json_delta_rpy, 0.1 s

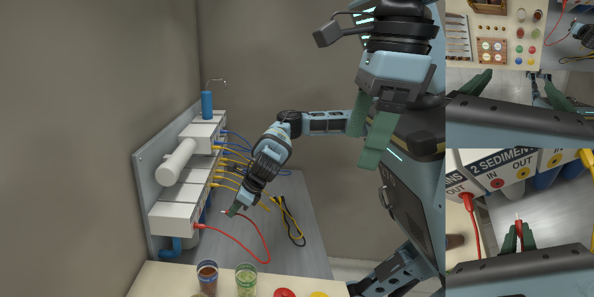R 585 0 179, 51 -7 -86, -12 -99 1, 13. L 355 331 561, 13 -2 -99, -17 -99 0, 110. Base. Camera 496 688 693, 15 -91 -38, -99 -15 -3

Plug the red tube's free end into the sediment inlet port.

{"right": {"position": {"x": 13.3, "y": 2.8, "z": 1.9}, "rotation": {"roll": -0.3, "pitch": -0.6, "yaw": 2.0}, "grip": 0.00}}
